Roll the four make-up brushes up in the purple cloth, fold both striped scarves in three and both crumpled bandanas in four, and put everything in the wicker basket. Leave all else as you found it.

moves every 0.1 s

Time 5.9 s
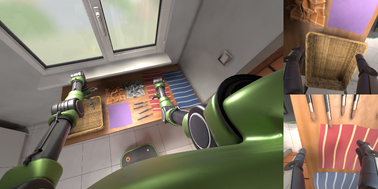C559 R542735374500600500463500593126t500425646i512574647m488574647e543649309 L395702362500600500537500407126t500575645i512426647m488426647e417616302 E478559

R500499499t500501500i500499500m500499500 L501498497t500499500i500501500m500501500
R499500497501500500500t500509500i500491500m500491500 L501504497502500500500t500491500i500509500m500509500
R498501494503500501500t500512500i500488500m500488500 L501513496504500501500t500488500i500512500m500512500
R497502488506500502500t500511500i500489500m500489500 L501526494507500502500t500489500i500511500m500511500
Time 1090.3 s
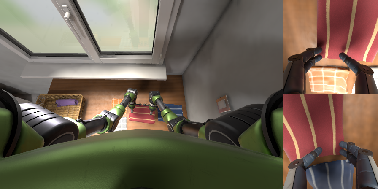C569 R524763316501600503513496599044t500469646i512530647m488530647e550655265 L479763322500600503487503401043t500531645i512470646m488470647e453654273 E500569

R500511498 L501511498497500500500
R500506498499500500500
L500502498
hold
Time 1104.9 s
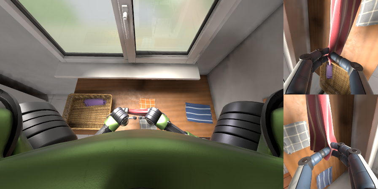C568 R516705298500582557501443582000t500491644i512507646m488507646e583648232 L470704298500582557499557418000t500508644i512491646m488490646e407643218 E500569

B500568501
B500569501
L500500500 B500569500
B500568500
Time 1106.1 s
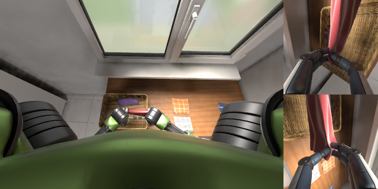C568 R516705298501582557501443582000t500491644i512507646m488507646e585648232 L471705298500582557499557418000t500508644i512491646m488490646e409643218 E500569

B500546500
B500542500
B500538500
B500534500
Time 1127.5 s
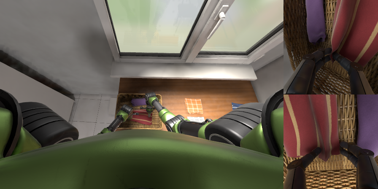C569 R518762311500600500501500600048t500467645i512532647m488532647e548655267 L473754311500586551499551414000t500511646i512495647m488495648e433654234 E500569

L500507498
R500500499 L500509497
L501509496498500500500
L501508495495500500500
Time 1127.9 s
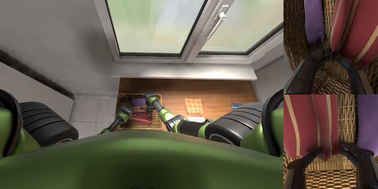C569 R518763311500600499501501600048t500467645i512532647m488532647e548655266 L473756311500585553499553415000t500511646i512495647m488495648e433654235 E500569

L500507495493500500500
L500507495492500500500
L500506494491500500500
L501505494491500500500
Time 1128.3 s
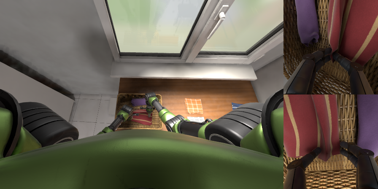C569 R518763311500600500501500600048t500467645i512532647m488532647e548655267 L473759309500589545499545411000t500511646i512495647m488495648e435655237 E500569

L500504495492500500500
L500503496494500500500
hold
hold
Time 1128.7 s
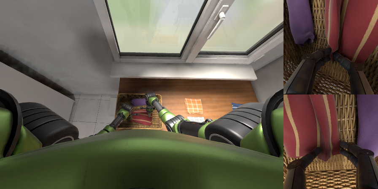C569 R518763310500600499501501600048t500467645i512532647m488532647e548655266 L473760308500593538499538407000t500511646i512495647m488495648e437655240 E500569

hold
L500500499
R500499499t500507500i500495500m500492500 L500500499499500500500
R500498499t500510500m500490500 L500500500497500500500
R500497498t500505500i500495500m500495500 L501500500495500500500
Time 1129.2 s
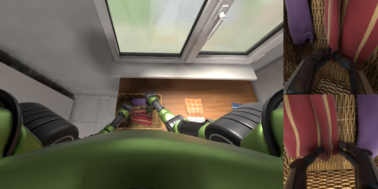C569 R518762311500600500501500600036t500474645i512528647m488525647e549655266 L473760308500593536499536407000t500511646i512495647m488495648e438655240 E500569

R500496497t500505500i500495500m500495500 L501500501492500500500
R500495496i500495500 L501500501489500500500
R500496496t500505499i500497499m500496499 L500500502487500500500
R500497497t500501500i500497500m500499500 L500500502486500500500
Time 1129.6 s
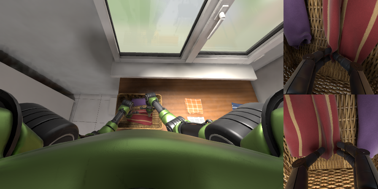C569 R517761310500600500501500600027t500478645i512523646m488522646e549655265 L473761308500597524499524403000t500512646i512495647m488495648e441656245 E500569

R500499496 L500501502486500500500
R500500496 L500502502486500501500
R500501496 L500502502486500501500
R500502497 L500502502488500501500
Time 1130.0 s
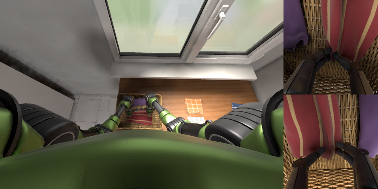C569 R517761309500600500501500600028t500477645i512522647m488522647e550656264 L473761308500600510499510400000t500512646i512495647m488495648e445656254 E500569

L500502501490500500500
R500501498 L500501500493500500500
hold
hold
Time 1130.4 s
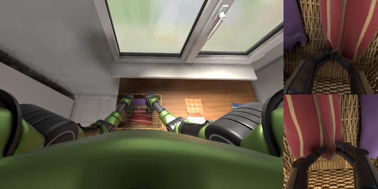C569 R517762308500600500501500600028t500477645i512522647m488522647e550656263 L473762308500600500498500400000t500512646i512495647m488495648e448656260 E500569

R500500499
hold
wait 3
R500501499 L500501499
R500502499
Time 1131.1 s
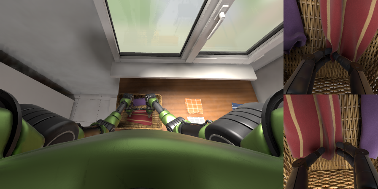C569 R517762308500600500501500600028t500477645i512522647m488522647e549656264 L473762309500600500499500400000t500512646i512495647m488495648e448656261 E500569

R500502499
R500502499
R500502500 L500501500
hold
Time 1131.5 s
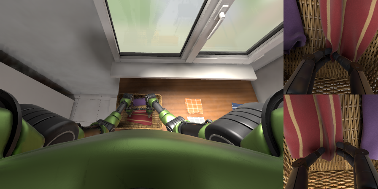C569 R517763308500600499501501600028t500477645i512522647m488522647e549655264 L473762309500600500498500400000t500512646i512495647m488495648e448656261 E500569

R500501500
R500501499 L500501499
hold
hold
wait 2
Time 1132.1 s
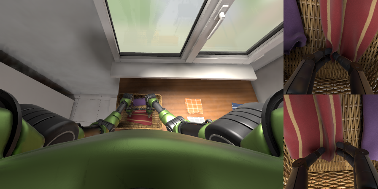C569 R517763308500600500501500600028t500477645i512522647m488522647e549655265 L473762309500600500498500400000t500512646i512495647m488495648e448656261 E500569

R500501500
hold
R500502500 L500502499
R500502499
